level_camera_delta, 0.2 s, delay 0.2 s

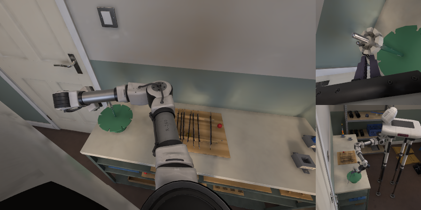R -288 489 508, 29 63 72, 50 54 -68, 8. Base. Head 30 47. Camera 709, 0 73 68, 100 0 0

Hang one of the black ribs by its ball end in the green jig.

R504507494493500495492 B500500500
